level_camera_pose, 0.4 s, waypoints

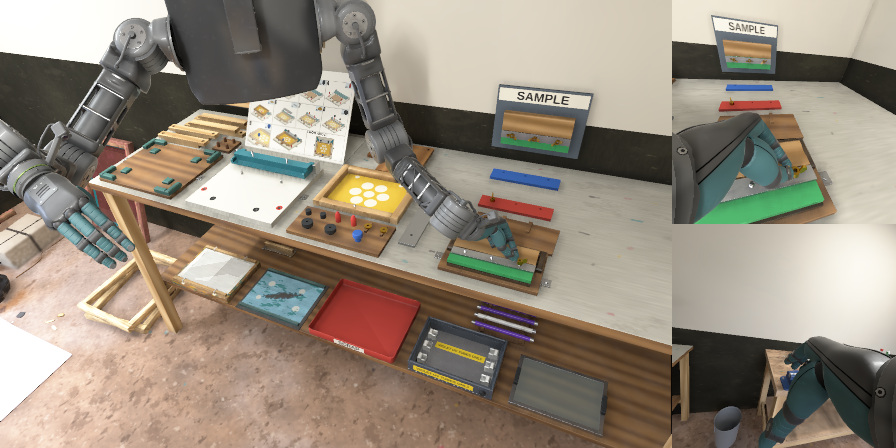R -372 440 560, 52 86 -3, 52 -34 -78, 96, tips 15 -12 123, 21 106 124, 4 106 125, -13 107 122. L 352 810 860, 54 78 -31, -44 -5 -90, 0, tips 15 -38 124, 17 -50 125, 6 -45 63, -10 -43 56. Base. Camera 869, -6 62 78, 100 9 0
R407610390552586497552466422096t500500500i500500500m500500500r500500500 L588702465554578469456495410000t500500500i500500500m500500500r500500500 B500500500

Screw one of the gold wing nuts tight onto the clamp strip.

L588702464554578469456495410001t506478491i504521489m500500501r500501500 B500501500
